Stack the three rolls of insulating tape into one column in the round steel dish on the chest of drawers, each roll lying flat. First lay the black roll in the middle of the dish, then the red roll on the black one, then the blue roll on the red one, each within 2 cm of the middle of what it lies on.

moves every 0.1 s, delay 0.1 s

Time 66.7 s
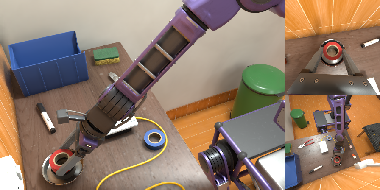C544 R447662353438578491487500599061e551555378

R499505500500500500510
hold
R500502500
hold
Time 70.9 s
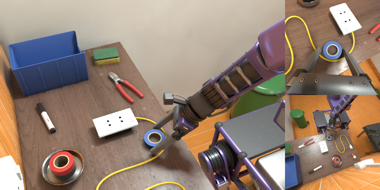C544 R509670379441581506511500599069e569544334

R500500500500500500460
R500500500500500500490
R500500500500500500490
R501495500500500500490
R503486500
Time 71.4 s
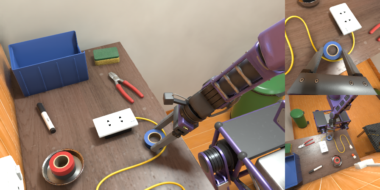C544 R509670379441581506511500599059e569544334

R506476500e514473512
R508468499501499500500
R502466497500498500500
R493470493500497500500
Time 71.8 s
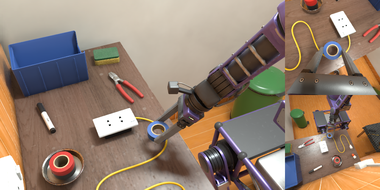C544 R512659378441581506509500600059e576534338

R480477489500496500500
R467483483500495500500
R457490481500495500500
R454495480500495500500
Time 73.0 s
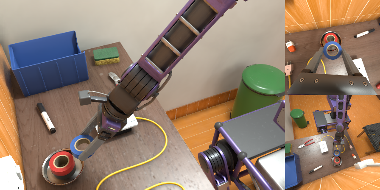C544 R461651356442581493488500599059e561537376

R486501493e492513507
R495501496e497505502
Re499501500
hold
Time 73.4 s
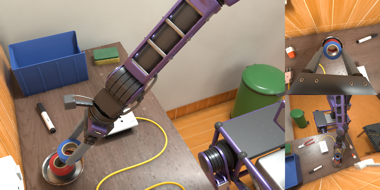C544 R455651354442581492487500599059e557543382

hold
R500500500
R499500500
R494502499
R487505498
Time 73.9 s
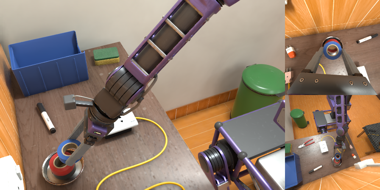C544 R455651354442581492487500599059e556543382

R484510498
R485513498500500501500
R490512498
R495509498
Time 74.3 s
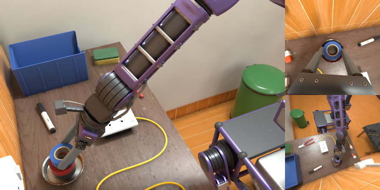C544 R449655353442581492487500599059e553551383

R498506500
R500506501500500500511
R500504500
hold
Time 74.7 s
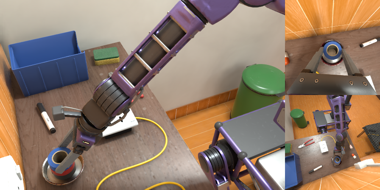C544 R448659353441581492487500599063e551553382

hold
hold
hold
R503492501
R508483502500500500509
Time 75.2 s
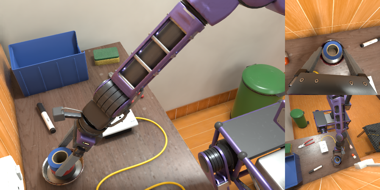C544 R448659353442581492487500599070e551554382

R515473503
R522467503
R530463504
R536464505
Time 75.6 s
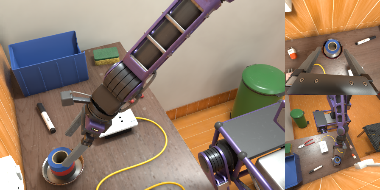C544 R456646354441580492487500599079e557543383

R538467506
R537472506
R529481505
R519488503
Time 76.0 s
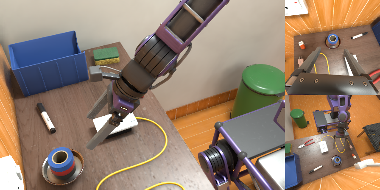C544 R472632356441580492487500599079e571525383

R509495501
R503499500
hold
hold
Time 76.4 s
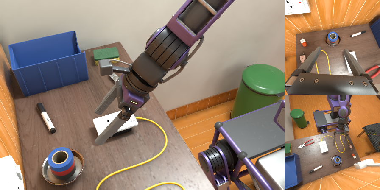C544 R475630357441581492487500599079e576521383

hold
hold
hold
hold
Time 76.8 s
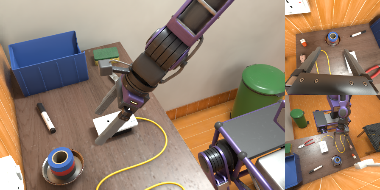C544 R475630356441581492487500599079e576521383

hold
hold
hold
hold
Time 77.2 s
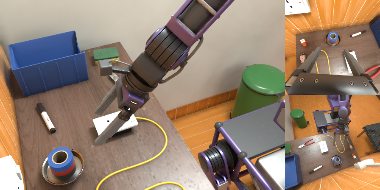C544 R475630356441581492487500599079e576521383

done
